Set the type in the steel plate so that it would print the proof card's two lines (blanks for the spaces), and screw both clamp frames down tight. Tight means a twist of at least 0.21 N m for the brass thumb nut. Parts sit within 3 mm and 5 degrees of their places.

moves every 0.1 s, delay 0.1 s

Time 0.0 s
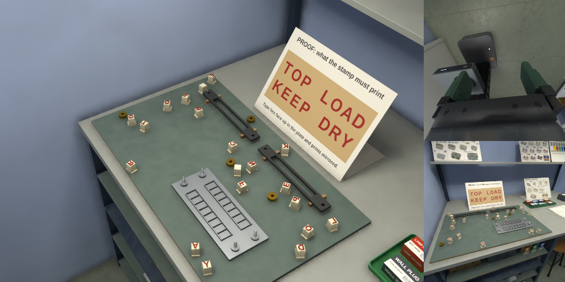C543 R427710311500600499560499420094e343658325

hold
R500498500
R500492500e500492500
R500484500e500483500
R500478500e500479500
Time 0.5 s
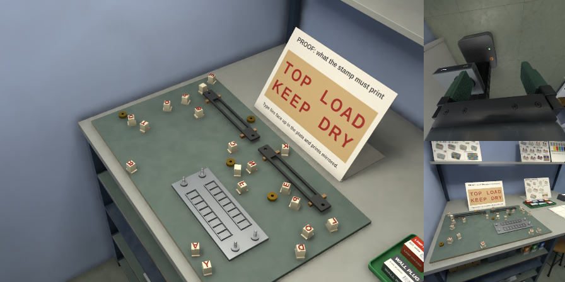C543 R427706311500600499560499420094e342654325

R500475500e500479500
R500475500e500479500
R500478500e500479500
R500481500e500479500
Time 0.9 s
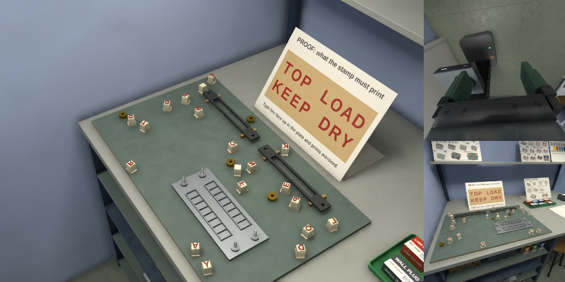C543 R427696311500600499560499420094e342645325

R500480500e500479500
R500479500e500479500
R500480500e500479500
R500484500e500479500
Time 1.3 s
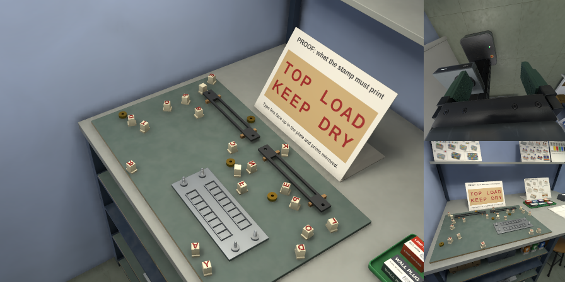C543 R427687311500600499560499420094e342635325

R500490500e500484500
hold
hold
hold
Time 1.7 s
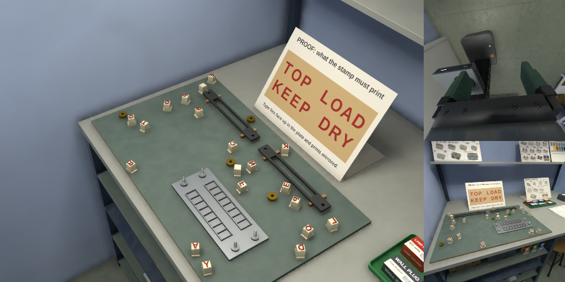C543 R427684311500600499560499420094e342631325

hold
hold
B500500507
B500500521
R500500501 B500500538
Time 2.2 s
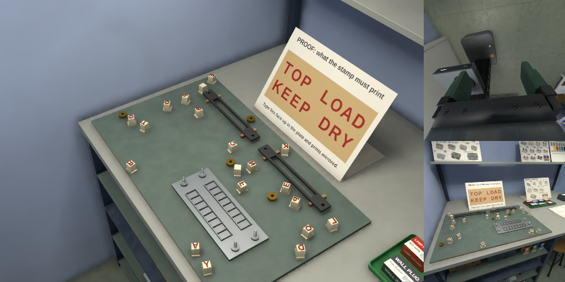C543 R427684313500600499561499421094e342631325

B500500552
R500500501 B500500561
B500500567
R500500501 B500500569
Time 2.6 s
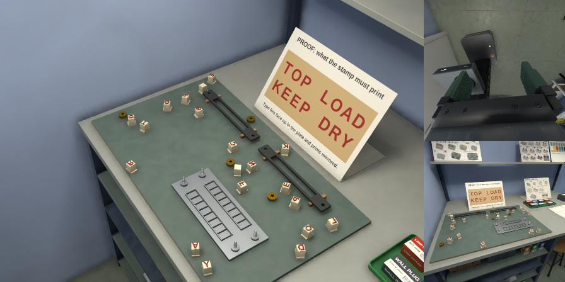C543 R426684331500600499573499432094e340631330

B500500567
B500500560
B500500550
B500500537
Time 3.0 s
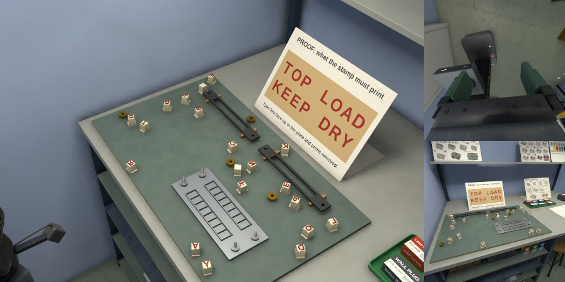C543 R421684353500600499585499447094e338631334

R500499499 B500500523
B501500508
R501500499 B506500500
B515500498
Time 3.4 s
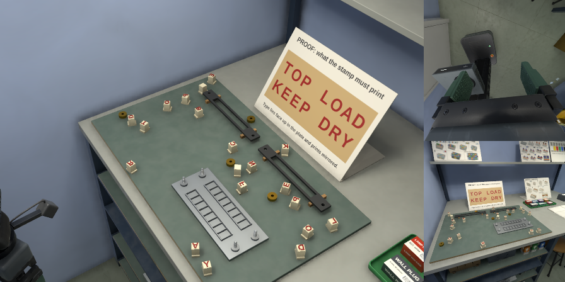C543 R419684359500600499588499453094e338631336

B524500498
B533500499
B541500499
B549500500
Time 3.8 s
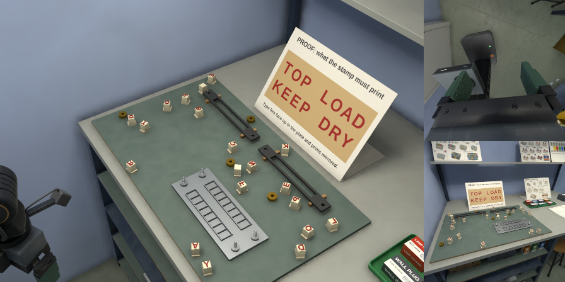C543 R425684369500600499588499452094e344631348

B554500500
B559500500
B563500500
B567500500
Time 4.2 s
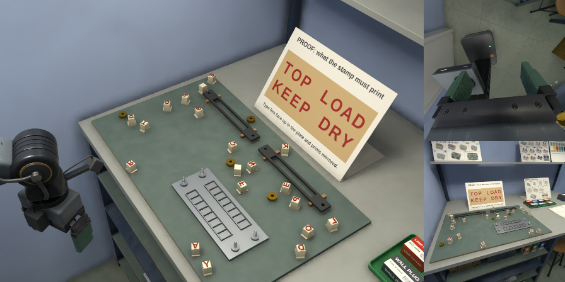C543 R437684391500600499588499452094e357631371

B568500500
B568500499
B566500499
B564500500
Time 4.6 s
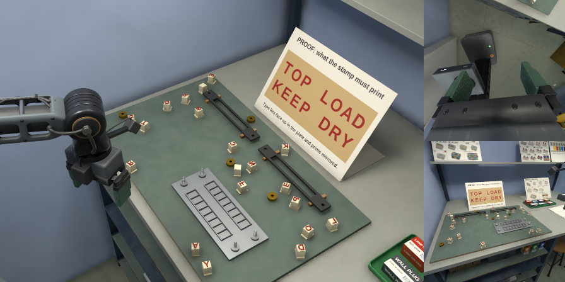C543 R452684418500600499588499452094e371631398

B561500500
B555500500
B549500500
B541500500
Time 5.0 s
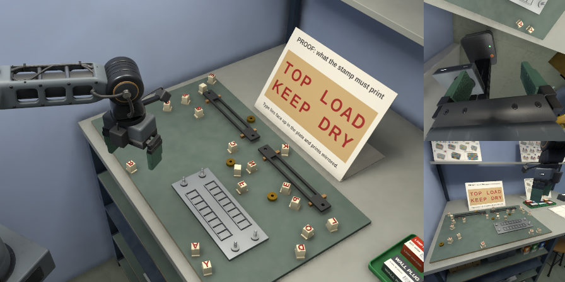C543 R464684441500600499588499452094e383631420

B534500499
B526500499
B517500500
B507500500
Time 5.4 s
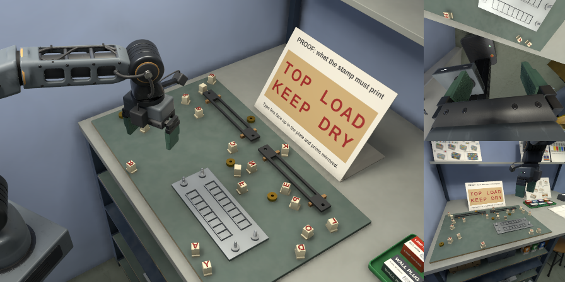C543 R471684453500600499588499452094e389631430

B502500495
B503500483
B506500467
R501500500 B509500453
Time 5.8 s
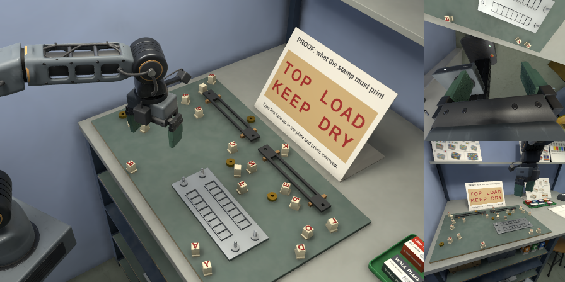C543 R473684451500600499586499449094e390631431

B511499442
R500500499 B513499435
B514499430
B514499429
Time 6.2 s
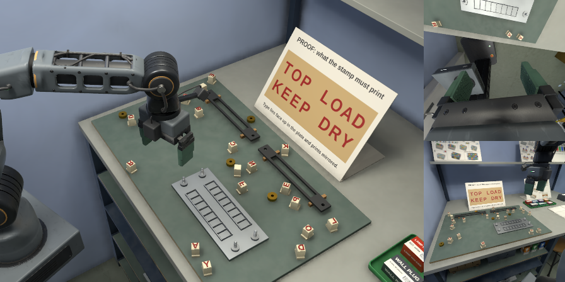C543 R481684435500600499575499434094e396631430

B514499429
B513499434
B512499441
B510499451
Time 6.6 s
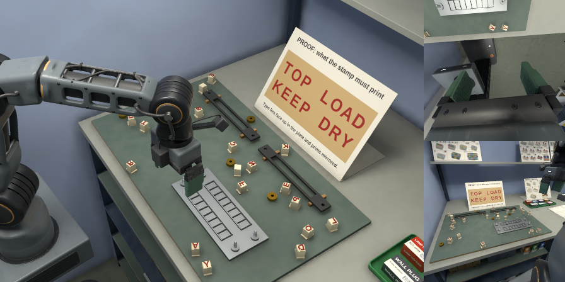C543 R486684415500600499560499420094e403631429

B507500463
B504500478
R500500500 B502500491
R500500501
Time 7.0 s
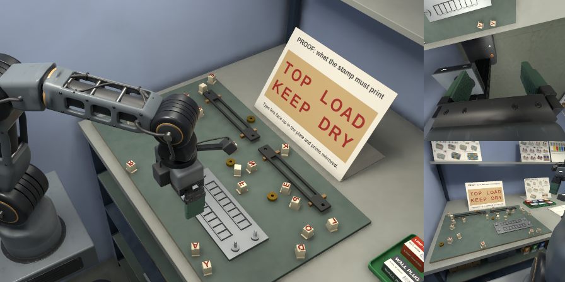C543 R487684406500600499551499414094e405631428

hold
hold
hold
B501500500
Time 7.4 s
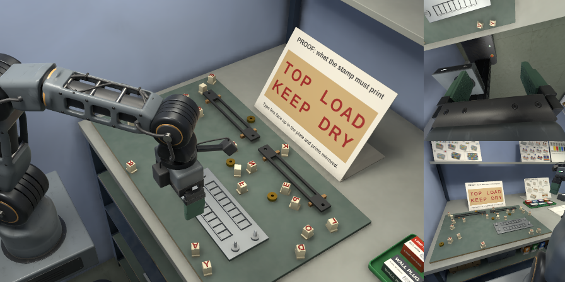C543 R488684406500600499551499414094e405631428

B510500502
B524500505
B535500508
B536500508
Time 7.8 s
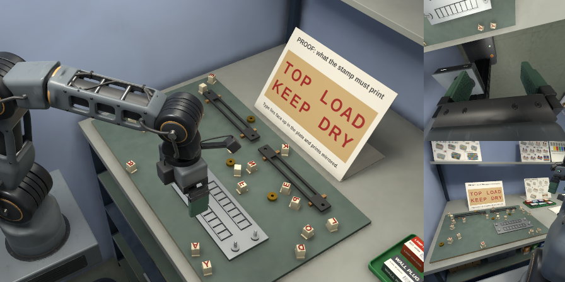C543 R493684411500600499552499415094e413631433

B526500506
hold
hold
hold
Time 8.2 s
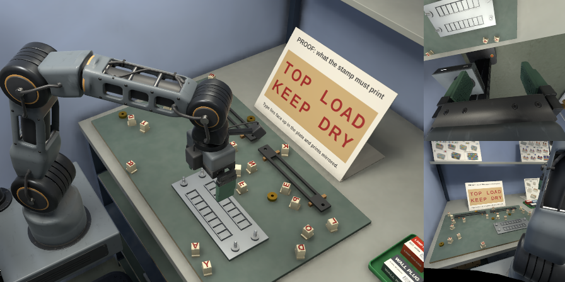C543 R502684417499600499553499416094e418631437

hold
hold
hold
R498502503500498500500 B500500500
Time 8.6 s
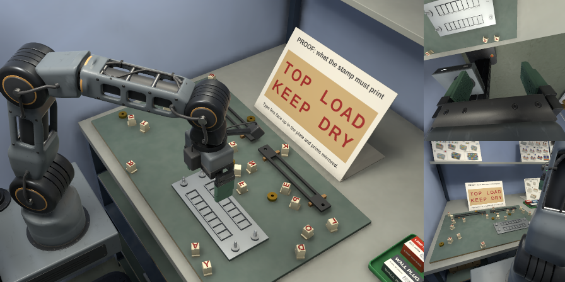C543 R501684417500600499553499415094e418631437

R496507509500496500500
R491514522500491500500
R485522536500484500460
R479527548500478500460
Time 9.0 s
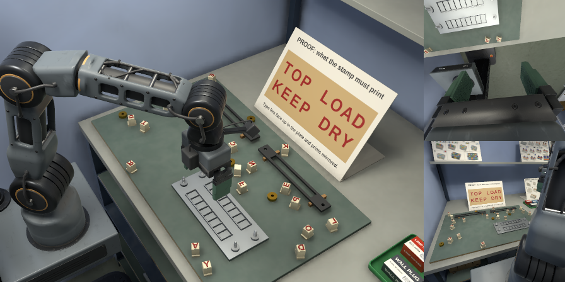C543 R498689424500600499562499422094e413631439

R476528554500475500460
R475528557501474500460
R474529558501474500460
R474529558501474500460
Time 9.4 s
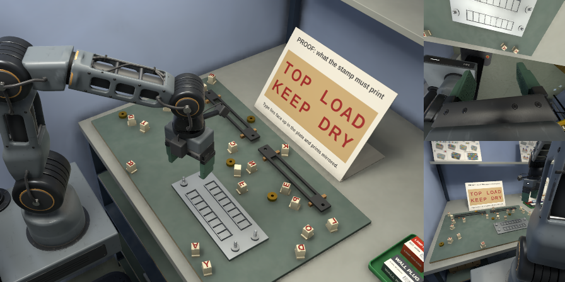C543 R488701448500600499587499451070e405630440

R475528558501474501464
R475528558501473501500
R475529559501473500500
R475529559501473500500
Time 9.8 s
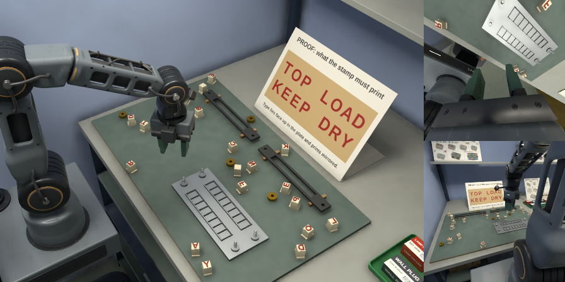C543 R477714474500600499599500490034e407630442

R475529558501474500500
R476528558501474500500
R476528559501473501500
R476529560501473501500
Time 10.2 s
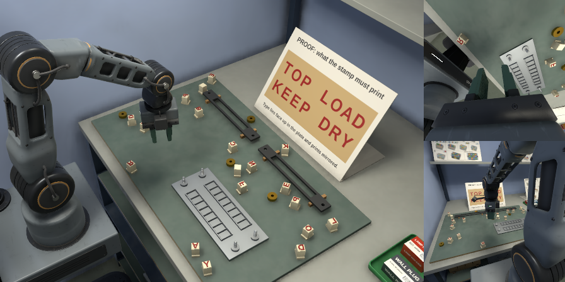C543 R466727500500600499595500530030e415632452

R476529560501474500500
R475528559501474500500
R476528558501474500500
R479527552501477500500
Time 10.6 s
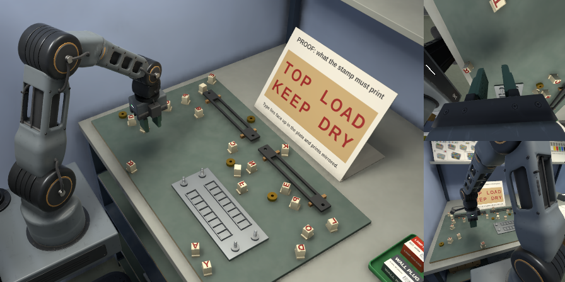C543 R455740526500600499576501565030e421639471

R483525543501481500500
R490517527501488500500
R496509514501494500500
R499503506
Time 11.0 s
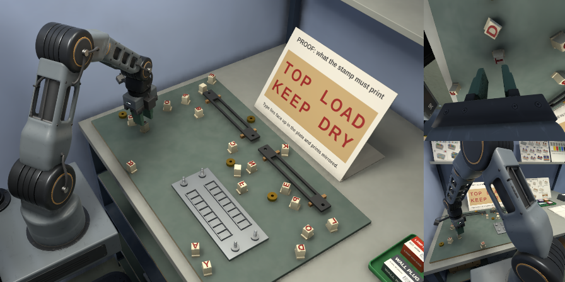C543 R449749542501600499558500582030e422645482

hold
hold
hold
R500501501
R500502503
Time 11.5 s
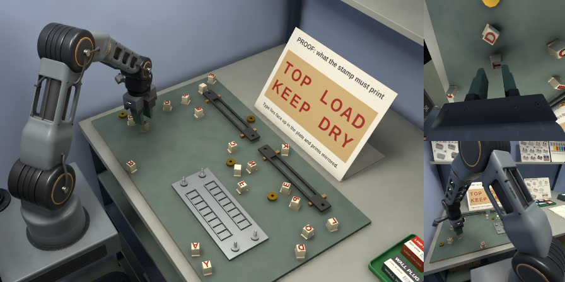C543 R449750543500600500557500582030e422645483

R501505504
R501508503500499501500
R501510503
R500512503500500500500
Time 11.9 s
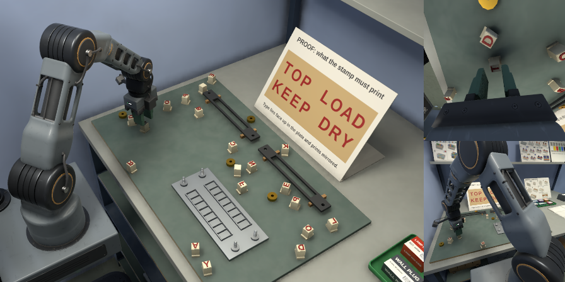C543 R449753544500600500556500583030e423647485

R500513501
R500511500
R500508500
R500505500
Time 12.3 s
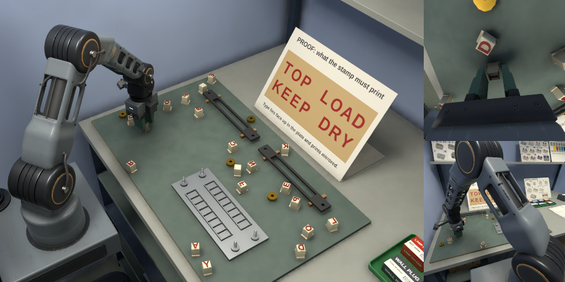C543 R449758545500600500557500582030e424650488

hold
hold
R500500500500500500470
hold
hold
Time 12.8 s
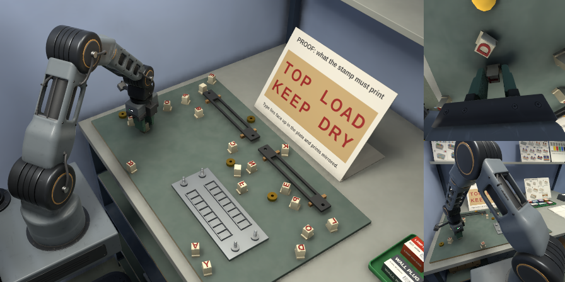C543 R449759545500600500557500583030e424650488

hold
hold
hold
hold
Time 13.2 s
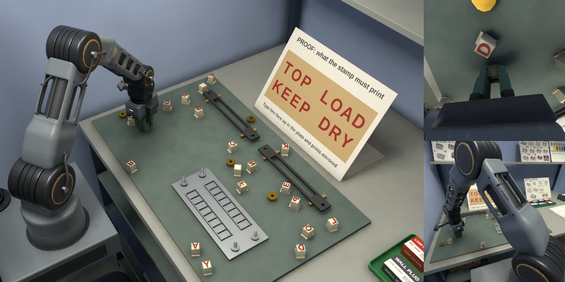C543 R449759545500600500556500583019e424650488

hold
R501495499
R502487497500502500500
R508476489500511500500
R515470480500521500500
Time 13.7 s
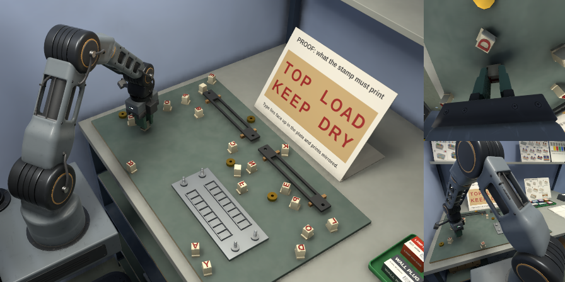C543 R450753543500600500562500578019e424647484

R524477469500532500500
R532489459499542500500
R536497455499547500500
R537499453499549500500
